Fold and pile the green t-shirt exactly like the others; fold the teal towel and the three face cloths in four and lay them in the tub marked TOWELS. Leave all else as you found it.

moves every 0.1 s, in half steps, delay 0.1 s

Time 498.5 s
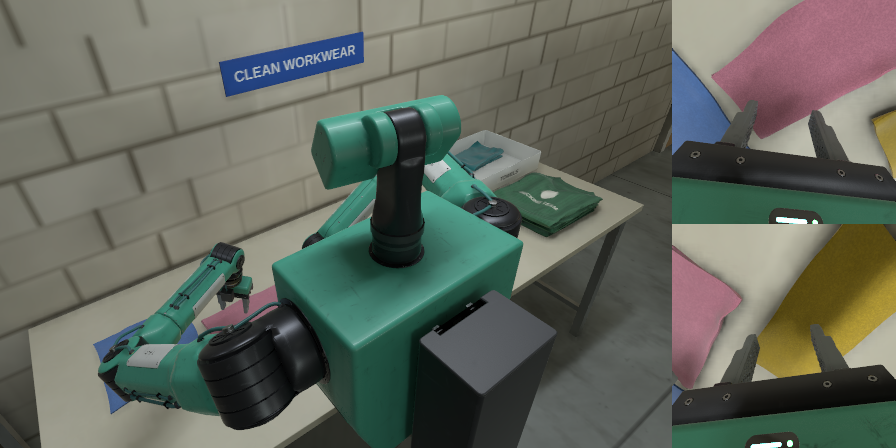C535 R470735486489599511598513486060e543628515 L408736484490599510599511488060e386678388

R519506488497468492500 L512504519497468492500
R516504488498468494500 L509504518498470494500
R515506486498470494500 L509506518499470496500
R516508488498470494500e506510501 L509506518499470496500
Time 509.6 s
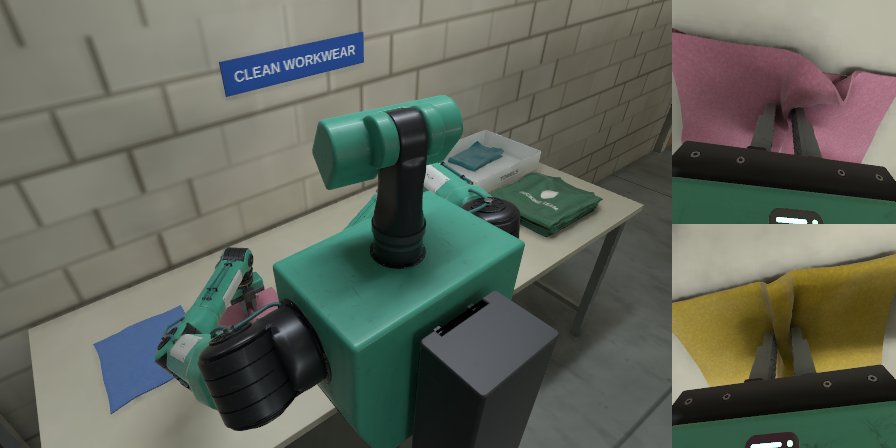C535 R479754481500600500584500555017e545644513 L414753496500600501582500557020e405686403

hold
R504508499500502500495 L500508497497500500494
hold
L500510497500500500495
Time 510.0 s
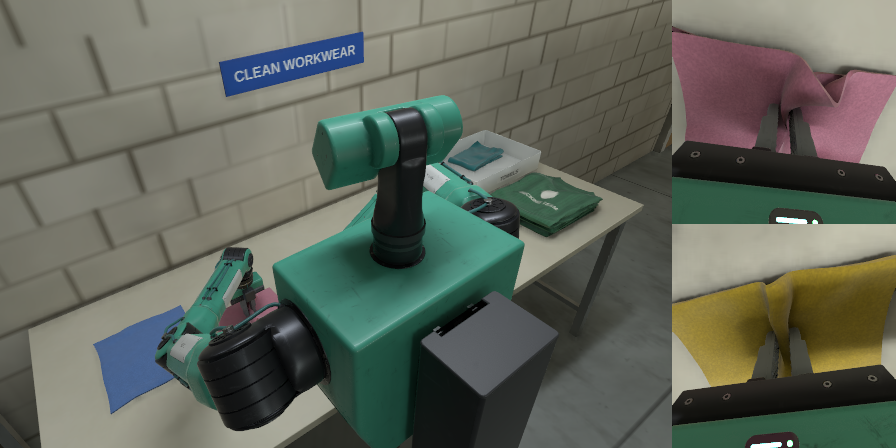C535 R479754481499600500584500554013e545644513 L415753496500600500582500557014e405686403

hold
R504508499499500498496 L499508496
R504508499499500498504
L499510496500500500496
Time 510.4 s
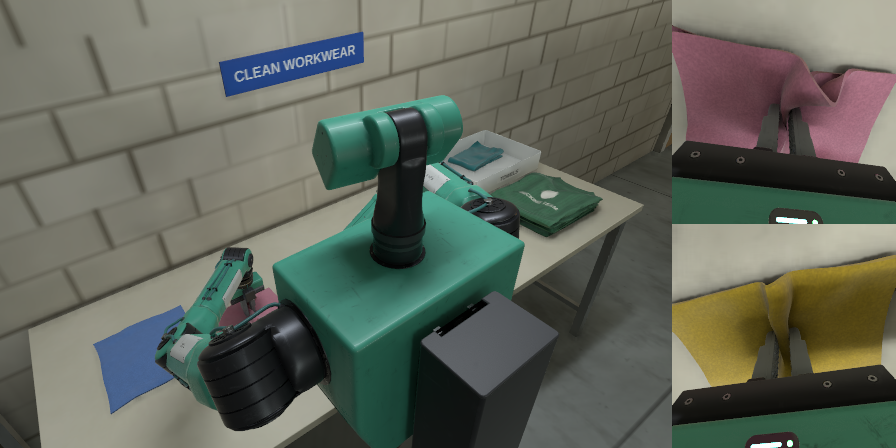C535 R479754481500600500584501554013e545644513 L414753496500600500582500557012e405686403

hold
R504508499502500499500
hold
R504508499500500500492 L500508497497500500492
